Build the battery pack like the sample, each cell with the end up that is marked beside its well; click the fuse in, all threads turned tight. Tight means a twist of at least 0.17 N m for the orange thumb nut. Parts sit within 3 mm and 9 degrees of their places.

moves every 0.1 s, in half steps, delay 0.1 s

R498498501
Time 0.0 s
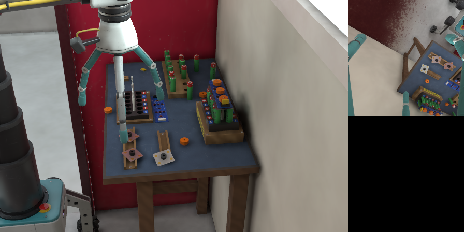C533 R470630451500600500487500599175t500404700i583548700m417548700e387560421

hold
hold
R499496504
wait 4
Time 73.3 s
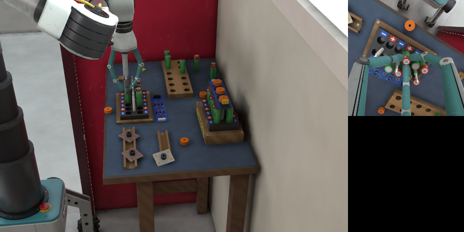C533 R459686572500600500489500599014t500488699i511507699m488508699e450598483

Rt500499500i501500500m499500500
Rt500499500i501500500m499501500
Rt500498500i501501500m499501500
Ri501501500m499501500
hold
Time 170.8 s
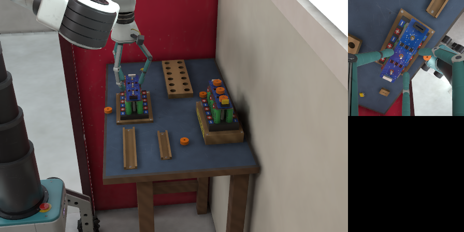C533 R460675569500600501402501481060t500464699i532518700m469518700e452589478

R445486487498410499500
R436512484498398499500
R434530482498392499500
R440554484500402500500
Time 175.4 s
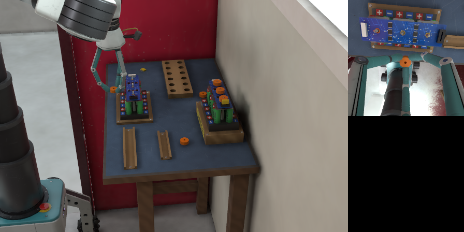C533 R454677567500600500471500404019t500485699i511506699m483510699e453583478

R568458525500480500500
R543488516500486500500e509480513
R519504507
R507504504i493498498m507495498
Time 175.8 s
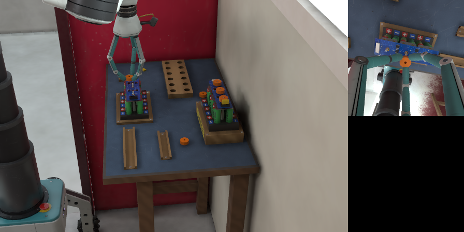C533 R464673570500600500480500402019t500485699i511506699m483510699e456578482

hold
hold
hold
R502502501
R506504502
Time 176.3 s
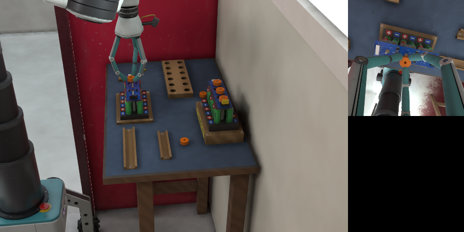C533 R464673570500600500481500402019t500485699i511507699m482509699e456578482

R506506502
R501506502
R499510502
R498514501
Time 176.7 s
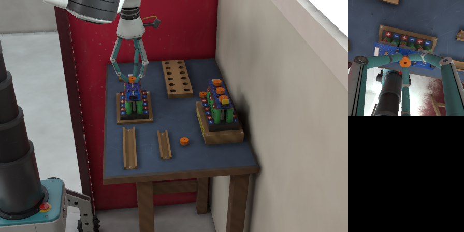C533 R465675570500600500480500402019t500485699i511507699m482509699e456579482

R498518501
R498516501m508497498
R498510501
hold
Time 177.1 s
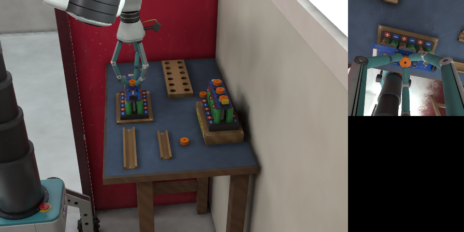C533 R465678570500600500480500402019t500485699i511507699m482509699e456580483

hold
R498500501500544500500t500505499i491496497m510495497
R498500501500588500500t500507498i489495496m512494496
R498500501500620500500t500508497i487494495m513492495
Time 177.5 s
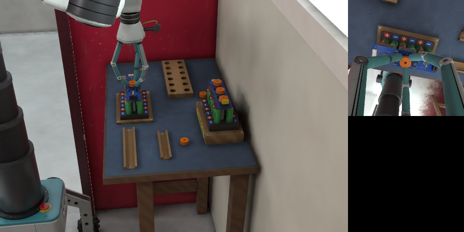C533 R465678570500600500468500405018t500486699i511506699m483511699e455582482

R499500502500630500500t500509497i484494494m514490495
R499500504500632500500t500509497i483493493m514489494
R499500504500634500500m514488494e489528493
R499498504500634500500i483494493
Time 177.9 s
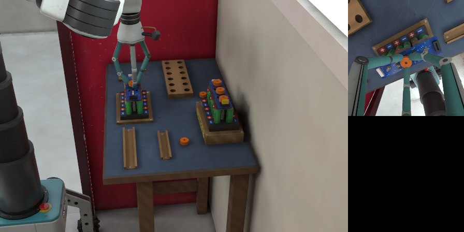C533 R465678570500600500412500453018t500487698i511506699m484511699e453588481

R499498504500634500500
R500498506501634498500
R500498506501632498500
R502498507500632500500i482495494m512487495
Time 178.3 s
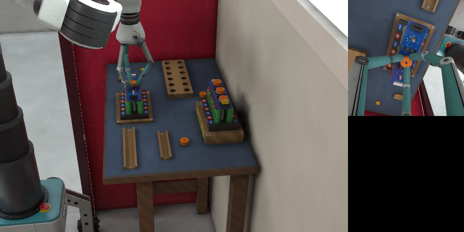C533 R464678569500600500405500530018t500487698i512506699m485511698e451593480

R502498507500634500500
R504498507500634500500
R504498507501634498500
R505498505501634498500i480496493m511487495e484532500
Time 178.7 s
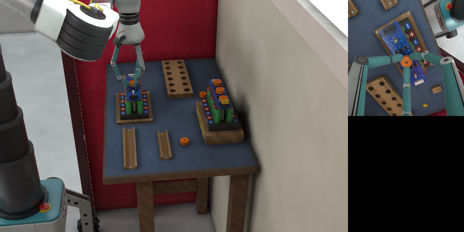C533 R464678569499600500454500589018t500487698i513506699m485510698e448600480

R505498504499634498500
R505500504500634500500
R505500504500634500500
R506500502501634498500
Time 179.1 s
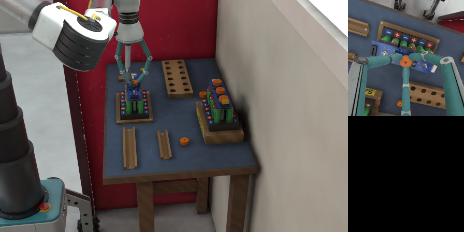C533 R464678570499600500531500595018t500486699i512506699m484509698e445606481

R504500499499634498500
R504500499498634499500e478538504
R505500497500634500500
R505500497500634500500i481497494m512490496
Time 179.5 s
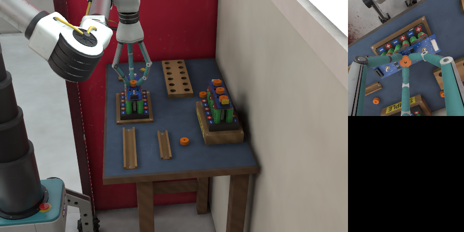C533 R464678571499600500589500545018t500485699i512506699m484508698e441613482

R505498497499634498500
R503498497498634499500e481528507
R503498497498634499500i485497495m515493495e489516503
R503498497498632499500e499498496
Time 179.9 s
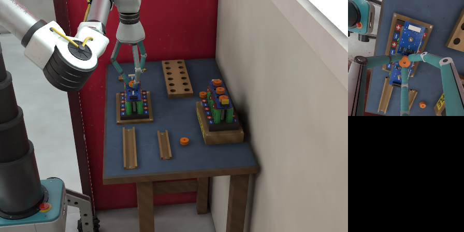C533 R465678570499600500595501468018t500485699i510506699m482507699e438619484

R501498498499626498500e497502497
R501498498499588498500
R498498499501548498500
R498498499500516500500
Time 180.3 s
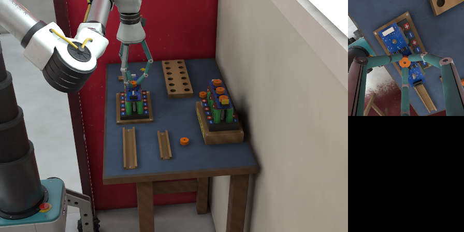C533 R465678570500600500556500417018t500485699i510506699m482508699e437620484

hold
Rt500511497i485495495m516493495
hold
R498498499500496500500t500506498i492498497m508496497
R496498499500488500500t500499500i499500500m500499500
